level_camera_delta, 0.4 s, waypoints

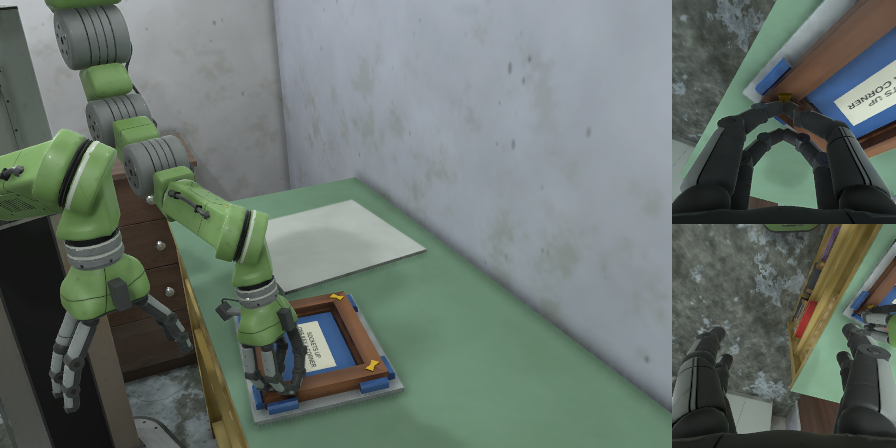R -287 447 585, 0 100 0, 73 0 69, 126, tips 18 -74 147, 18 74 147, -18 74 147, -18 -74 147. L -115 603 724, 15 98 -9, 51 0 86, 0, tips 18 5 145, 18 -7 145, -18 -5 146, -18 4 146. Base. Camera 653, -2 42 91, 100 5 0

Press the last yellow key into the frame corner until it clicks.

R503502497500500500500 L500493500500500500500t500493496i500513494m500512493r500488493 B500500500
